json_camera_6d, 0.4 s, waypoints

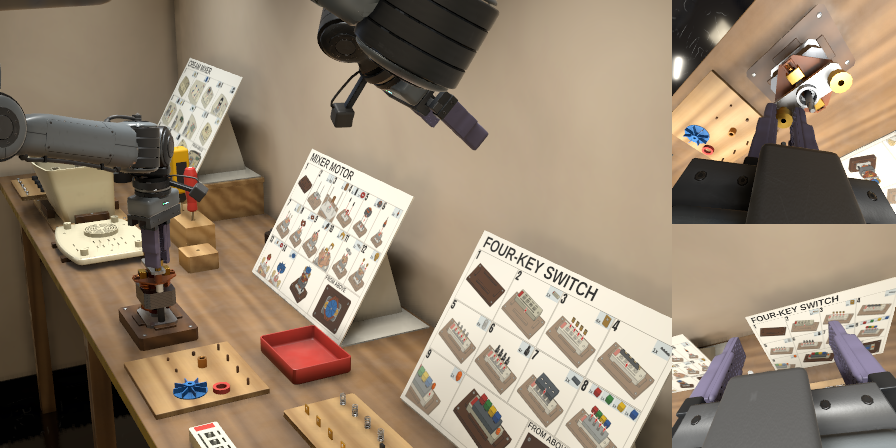R 154 -130 1190, 66 51 56, 42 37 -83, 94. L -323 62 1647, 0 95 31, 40 -28 87, 18. Base. Camera 720, 0 -95 -31
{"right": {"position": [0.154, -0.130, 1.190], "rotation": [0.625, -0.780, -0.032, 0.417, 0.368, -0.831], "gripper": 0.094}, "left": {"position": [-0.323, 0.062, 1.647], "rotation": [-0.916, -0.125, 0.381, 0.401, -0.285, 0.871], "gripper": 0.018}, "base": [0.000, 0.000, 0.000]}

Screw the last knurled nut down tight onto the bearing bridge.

{"right": {"position": [0.154, -0.130, 1.190], "rotation": [0.624, -0.781, -0.032, 0.417, 0.367, -0.831], "gripper": 0.094}, "left": {"position": [-0.324, 0.062, 1.646], "rotation": [-0.275, -0.302, 0.913, 0.961, -0.082, 0.262], "gripper": 0.000}, "base": [0.000, 0.000, 0.000]}
